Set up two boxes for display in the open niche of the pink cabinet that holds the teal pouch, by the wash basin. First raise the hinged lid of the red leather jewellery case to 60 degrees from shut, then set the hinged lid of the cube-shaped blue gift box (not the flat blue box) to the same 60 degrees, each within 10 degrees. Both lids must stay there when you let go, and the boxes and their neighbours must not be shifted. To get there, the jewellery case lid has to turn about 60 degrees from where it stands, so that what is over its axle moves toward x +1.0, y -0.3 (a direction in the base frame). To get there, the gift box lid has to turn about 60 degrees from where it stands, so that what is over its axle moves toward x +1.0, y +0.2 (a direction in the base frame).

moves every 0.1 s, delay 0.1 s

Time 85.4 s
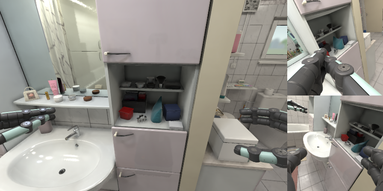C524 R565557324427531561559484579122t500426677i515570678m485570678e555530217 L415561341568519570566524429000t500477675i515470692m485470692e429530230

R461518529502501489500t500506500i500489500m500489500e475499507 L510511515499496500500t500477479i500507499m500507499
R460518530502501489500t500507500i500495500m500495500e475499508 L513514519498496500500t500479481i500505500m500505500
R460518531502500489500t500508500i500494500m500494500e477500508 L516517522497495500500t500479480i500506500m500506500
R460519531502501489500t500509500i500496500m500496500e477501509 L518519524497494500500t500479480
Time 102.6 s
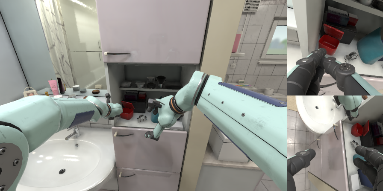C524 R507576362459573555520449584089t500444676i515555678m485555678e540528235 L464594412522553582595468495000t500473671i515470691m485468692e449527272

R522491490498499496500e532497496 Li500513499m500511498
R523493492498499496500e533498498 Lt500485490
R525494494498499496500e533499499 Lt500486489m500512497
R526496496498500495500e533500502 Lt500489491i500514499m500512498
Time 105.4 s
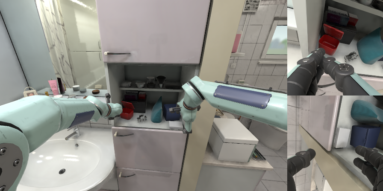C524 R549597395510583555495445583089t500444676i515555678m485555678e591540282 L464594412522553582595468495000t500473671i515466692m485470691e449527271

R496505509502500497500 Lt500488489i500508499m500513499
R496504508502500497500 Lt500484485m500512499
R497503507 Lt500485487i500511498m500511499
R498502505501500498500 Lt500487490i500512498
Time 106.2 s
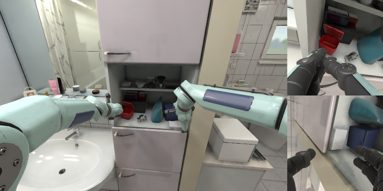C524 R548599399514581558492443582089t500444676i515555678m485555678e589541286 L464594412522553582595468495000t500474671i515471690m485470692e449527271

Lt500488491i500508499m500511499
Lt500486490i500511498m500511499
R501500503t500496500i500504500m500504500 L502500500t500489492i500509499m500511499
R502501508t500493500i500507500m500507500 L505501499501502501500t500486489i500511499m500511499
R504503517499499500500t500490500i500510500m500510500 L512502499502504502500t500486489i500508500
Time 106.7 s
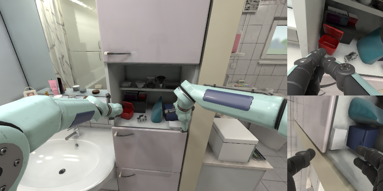C524 R548599400514580558493443582095t500441676i515558678m485558678e589542288 L465594412523553582595469494000t500473671i515470690m485468692e448527272

R506506527t500490500i500510499m500510500 L518504498504507502500t500489492i500511499m500511498
R506505528499499500500 L519504498504508502500t500487491i500508500
R504504520i500504500 L514503498503506502500i500509500m500512497
R501501512 L511501498502504502500i500509500m500513498
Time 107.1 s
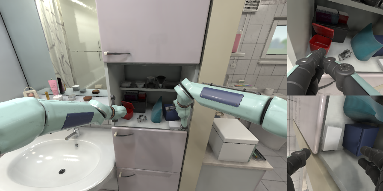C524 R550601410513582556491444583113t500431676i515567678m485567678e589546296 L472596411529549582595473483000t500472671i515467691m485469691e436528273

R503501510500500500500 L511502498502504501500t500490492i500510500m500514498
R503502512 L510503499502504501500t500489491i500509500m500515498
R501502513 L508503498501504501500t500490491i500508499
R501501512500499500500 L511504496501505502500t500489490i500509499m500514499e504499501
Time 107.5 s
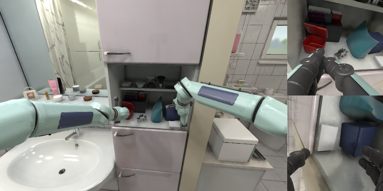C524 R551602415513582556491445583114t500431676i515568678m485567678e588549300 L476597411532548582594475478000t500473672i515465692m485471691e429529275

R502500511 L512502497502505502500t500489491i500510499e520497498
R503502520 L519501498505507502500i500510498m500512499e537496497
R503503535499500500500 L530501497508511504500t500485489i500509498m500510500e544497498
R503505543 L538503497509514506500t500485489
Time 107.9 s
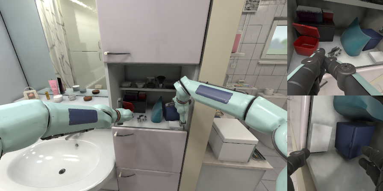C524 R552603425513582555491446583114t500431676i515568678m485567678e584553308 L485598409539544581592480466000t500475672i515467692m485470691e441528275

R502506543501501500500 L541507496508516506500i500509497
R502506537 L541508495508517506500t500486489i500512497m500509499
R502506531 L541507494509517506500t500488491i500512498m500509499e524505512
R503508525499501499500 L542507495509516506500t500484487e522506514
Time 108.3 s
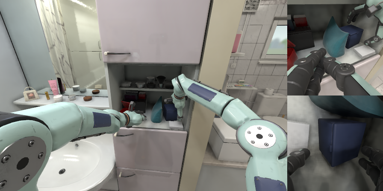C524 R553606441513583555492446584114t500431676i515568678m485567678e576563321 L503600407554539575582494444000t500473671i515470690m485468692e454529279

R502509518496501499500 L543508497508516506500t500487491m500511498e522507516
R500507511495500499500t500506500i500497500m500497500 L543510501509516504500t500489492i500516498m500512498e526510520
R500504506496500499500t500510500i500494500m500493500 L542512506510514502500t500484488i500512499m500514497e531514525
R501502503t500512500i500490500m500490500 L540514510510512500500t500487490m500513498e538519527
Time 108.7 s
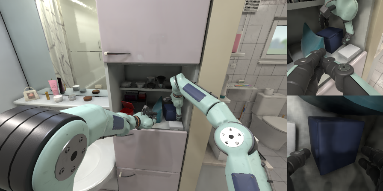C524 R553609446514586549491451587107t500436676i515566678m485565678e567571328 L521604407567534566568508427000t500472671i515469691m485469691e466533287

Ri500489500m500489500 L537514514510511499500i500512499m500514498e547525527
Rt500494500i500497500m500500501 L533514517509509498500t500486488i500515499m500513499e551530525
Rt500505501i500493500m500492500 L528512518507505497500t500488489m500515499e551531520
Rt500519500i500485500m500484500 L523510517505503497500t500486487i500513500m500514499e541528515
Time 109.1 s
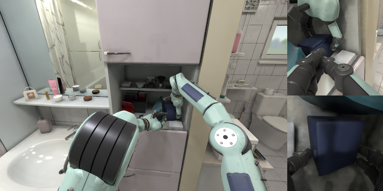C524 R553609446515586549491452587101t500437677i515561678m485561678e566572329 L535610414575524561559516421000t500472671i515468691m485469691e486545297

R500500499t500531497i500478499m500476498 L520508514503501498500t500487488m500513499e531524512
L515507513502500498500t500486487i500512499m500512499e524521508
Rt500532496i500474498m500473498 L512505511t500483484i500509499e520518506
L509503508501500498500t500487489m500511499e514514505
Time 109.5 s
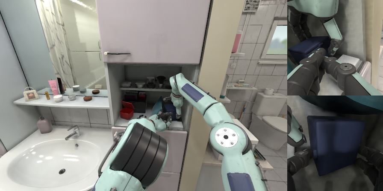C524 R553609446515586549491452587097t500440677i515559678m485559678e566572329 L543613420577521560558517420000t500474671i515468692m485470692e497554301

L505501505t500485488i500509499m500510499
R500502500 L503501503t500487490i500511498
R500503500 Lt500486489i500511498m500510499
R501505501 Lt500485488i500512498
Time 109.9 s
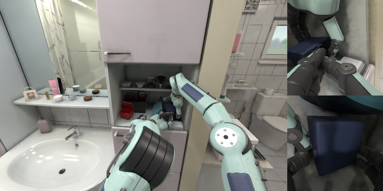C524 R553609446515586549491452587096t500440677i515559678m485559678e566572329 L544613422577519561558517420000t500474671i515470691m485469692e499556302

R501507501 Lt500482486m500510498
R501508501 Lt500487490
Lt500485489i500512499m500511497
Lt500485488m500512498
Lt500488490i500512500m500513498
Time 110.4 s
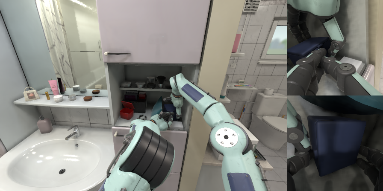C524 R554609446515586549491452587096t500441676i515560678m485560678e566572329 L544613422577519561558517421000t500472671i515468691m485470690e499556303

Lt500487489i500513499m500512499
Lt500483485i500513499m500514498
Lt500483485i500510499m500513499
L501501501t500483486
Li500510498m500512499
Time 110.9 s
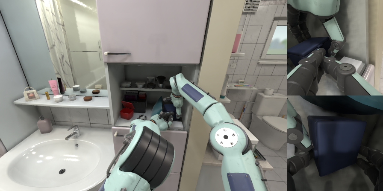C524 R554609446515586549491452587096t500442676i515561678m485560678e566572329 L544613422577519561558517421000t500473671i515467692m485470691e499556303

Lt500484486i500511498m500512499
Lt500489490i500513497
Lt500486489
L501500501t500488491i500514498m500512499
R501508501 L505500504t500485489i500511499
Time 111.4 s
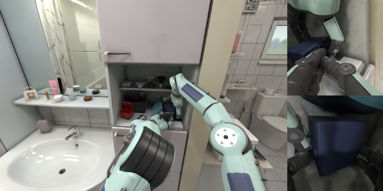C524 R554609446515586549491452587096t500442676i515561678m485560678e566572329 L545613422577519561558517421000t500473671i515471690m485469692e499557303

R501510501 L509500507i500515498m500511498
Ri500472498m500470498 L507499507t500487490i500512499m500511498
L503497505t500486488i500513499m500511498
R501509502 L500495504t500488490m500511499
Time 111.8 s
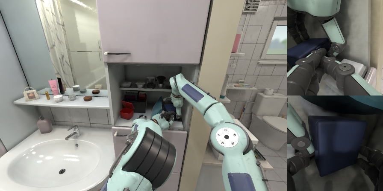C524 R554609446515586549491452587097t500442676i515562678m485561678e567572329 L547613424577520561558517420000t500473671i515470691m485471691e500558304

L500493504t500484486i500511499m500512499
L500491504t500483485i500511500m500511499
L500490504t500483485m500510500
L500488504t500484486
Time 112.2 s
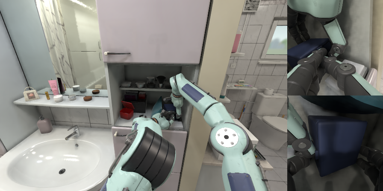C524 R554609446515586549492452587096t500442676i515562678m485561678e566572329 L547612424577521560558516420000t500474672i515471691m485472691e500557303

L499486504t500487488i500509499
R499510501 L499486504t500484485i500507499
L499486504t500483485m500507499
L499487503t500485487i500508499m500507499
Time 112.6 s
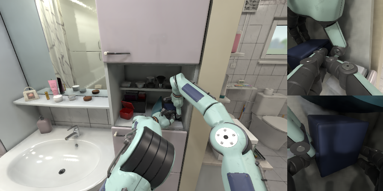C524 R554609446515586549492452587097t500443676i515563678m485563678e566572329 L547610424577521560558515420000t500476672i515472691m485473692e499556302

R501509501 Lt500484486i500510499m500506499
L500497502t500482485m500508499
Lt500485486i500509499m500509499
R501509501 Lt500483485i500508499m500510499
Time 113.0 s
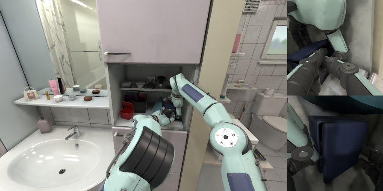C524 R554610446515586549491452587098t500443676i515564678m485563678e566572329 L547608424577520560558516420000t500476671i515472692m485473691e499556302

R501508501 L500497502501499499500t500482484m500509499
R501507501 L500495502496499496500t500479481i500509499m500508499
R500506501 L499493502490499494500t500483485m500507499
R500504501 L498492502487500492500t500481484
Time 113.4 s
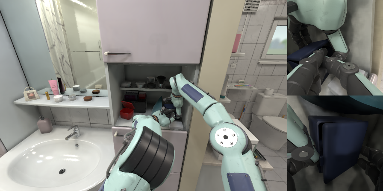C524 R554610446515586549491452587098t500443676i515564678m485563678e566572329 L547608424577521560559510420000t500476671i515473691m485472691e497555302

R500502501t500521498i500477499m500476499 L498493502487500492500t500482485m500509499
R500500501t500508500i500492501m500492501 L499495502492499495500t500483485m500512499e497499502
R500498501t500501500i500501500m500501500 Lt500482485i500508499m500510499e502501500
Rt500501500 L500498500500500500500t500483486m500507499
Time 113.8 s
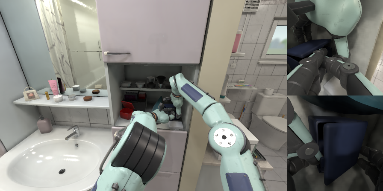C524 R554609446515586548492452588100t500442676i515564678m485563678e565572329 L547606424579523557560493420000t500476671i515472691m485472692e496554303

Rt500500499i500501500m500501500 Lt500482486m500506499
Rt500499500 Lt500482487m500508499
R500499499t500497500i500502500m500503500 L500500500t500481486i500509499m500509498
R500498498501500500500t500491500i500505500m500505500 Lt500482487m500509498
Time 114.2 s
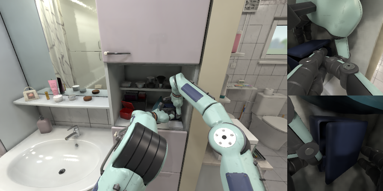C524 R553609446515586549492452587103t500441676i515567678m485565678e566572329 L546605424579523557560493420000t500476672i515472691m485470692e495554303

R500497496502500500500t500491500i500505500m500504500 Li500509499m500509497
R500494493504500501500t500494500i500503500m500501500
R500492488505500501500i500499500m500499500 Lt500486490i500509499m500507497
R501488483505500501500i500498500m500497500 Lt500486489m500511497
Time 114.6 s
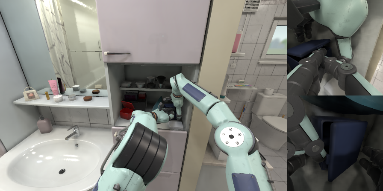C524 R553607444514584553492448585116t500432676i515572678m485569678e572566324 L546606425579523557560493420000t500473671i515469692m485471690e495554303

R502486478504500500500i500497500 Lt500486489
R502484473i500497500e520480476 L499500500t500483487m500511499
R501484468499500500500i500497500 Lt500488491
R501485463497500500500 Lt500486490i500512498
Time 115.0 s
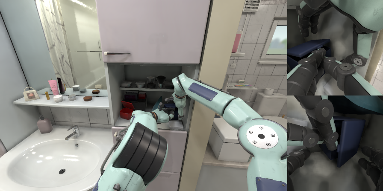C524 R554601434514581557492444582113t500432676i515569678m485567678e581557313 L546605425579522557560493420000t500472671i515468692m485471690e495554303

R499486458497499500500i500498500 Lm500511499
R498490454498498500500 Lt500487491i500513497m500514498
R497493452498498500500 Lt500487489i500514498m500512500
R498497452 L501499500497499502500m500514499
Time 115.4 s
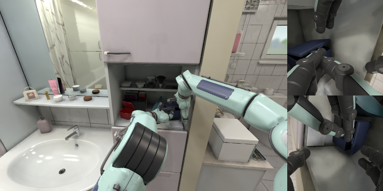C524 R554596416514582555490446584112t500432676i515567678m485566678e587547298 L546605425579522557560493420000t500472671i515469691m485470691e495554303

R499498453500499501500e514481458 L501497500494498504500t500486487i500515498m500513500
R502499453501499501500e513482455 L502492501491496506500t500486489m500512499
R505500453501499501500 L504488502488493508500t500484487i500514499m500511499
R506501456502499501500 L503485504487491507500t500487490m500509499
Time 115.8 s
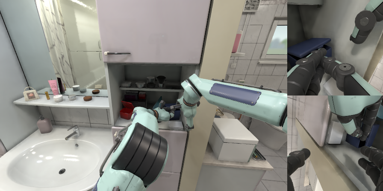C524 R554595396512582556489445583112t500432676i515567678m485566678e591538278 L547604425575533557563489423000t500473671i515470691m485468692e496553300

R507501459503500501500 L503484504487490505500t500486489i500513499m500509498e512504491
R508501464502500500500 L503483506487489500500t500488491i500513499m500510498e515507493
R507501471502500500500 L505483506488487496500t500484487i500513499m500512498e514508495
R505501480 L504484509490486495500t500487490i500512499
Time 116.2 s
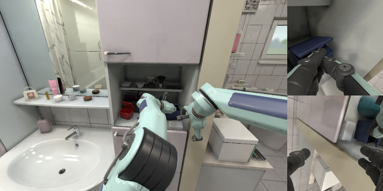C524 R557596380512579560489441580112t500432676i515567678m485566678e589532257 L548597427565547560574479437000t500473671i515468692m485470691e501555297

R503501487 L504485510492486496500t500489492i500510499m500512499
L504485512494487497500i500509499
R501500499 L504487514496488499500t500486490i500510499
R500501500 L502488514498490500500t500486489i500511499m500511499
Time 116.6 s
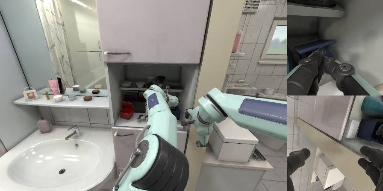C524 R558596375512579561489440579112t500432676i515567678m485566678e587531253 L550591432555552566584469455000t500473672i515468692m485470691e506560298

L502490512499492500500t500485487i500512499
L501493508500495500500t500487489m500512499
L500495506500497500500t500485487i500512499
Lt500484486i500511499
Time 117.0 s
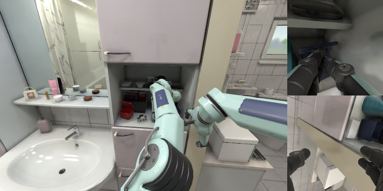C524 R558596375512579561489440580112t500432676i515567678m485566678e587531253 L550587436548553570588468464000t500473672i515468692m485469692e509564300

L500499501t500487489i500510498m500511499
Lt500484486
Lt500484487i500512497
Lt500488492i500513498m500511499
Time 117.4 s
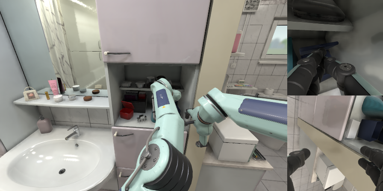C524 R558596375512579561489440580112t500432676i515567678m485566678e587531253 L550587437547553570588468465000t500473671i515470691m485468692e509564301

Lt500488491i500514498m500511499
Lt500486490i500512499
L499500500t500488492i500514498m500511498
Lt500486490i500514499
Lt500485488i500513499m500511498
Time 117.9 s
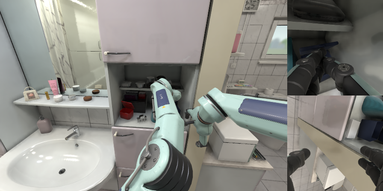C524 R558596375512579561489440580112t500432676i515567678m485566678e587531253 L550587437547553570588468465000t500472672i515469691m485469691e509564301

Lt500487489m500512498
Lt500487488i500514499m500513499
L499500498t500488489m500513499
L498500495t500485487i500513499
L496499490t500487489i500510499m500512499
